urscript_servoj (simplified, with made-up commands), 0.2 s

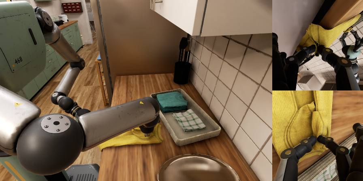R joints 69 26 -95 76 -48 10 42, 561 -7 955, -3 56 -83, -7 83 56, 0, tips 0 -11 145, 23 77 145, 0 6 148, -23 85 143. L joints 13 37 -108 113 68 -23 -120, 314 18 930, 78 -44 -44, 62 43 66, 0, tips 0 8 146, 23 -85 142, 0 -9 148, -23 -78 145. Torso joints 920. Base. Camera 524 -529 1524, 0 84 -55, 100 -3 -4
right: servoj([1.2010, 0.4620, -1.6568, 1.3184, -0.8304, 0.1728, 0.7316])
right: rq_move(255)
right: set_thumb([0.000, -0.011, 0.145])
right: set_index([0.023, 0.077, 0.145])
right: set_middle([0.000, 0.006, 0.148])
right: set_ring([-0.023, 0.085, 0.143])
left: servoj([0.2320, 0.6434, -1.8896, 1.9748, 1.1814, -0.4038, -2.1017])
left: rq_move(255)
left: set_thumb([0.000, 0.008, 0.146])
left: set_index([0.023, -0.085, 0.142])
left: set_middle([0.000, -0.009, 0.148])
left: set_ring([-0.023, -0.078, 0.145])
set_torso([0.920])
set_base([0.000, 0.000, 0.0000])

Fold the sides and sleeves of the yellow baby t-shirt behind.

right: set_thumb([0.000, -0.004, 0.142])
right: set_index([0.023, 0.082, 0.143])
right: set_middle([0.000, -0.005, 0.142])
right: set_ring([-0.023, 0.089, 0.140])
left: set_thumb([0.000, -0.002, 0.142])
left: set_index([0.023, -0.086, 0.142])
left: set_middle([0.000, 0.006, 0.142])
left: set_ring([-0.023, -0.077, 0.146])
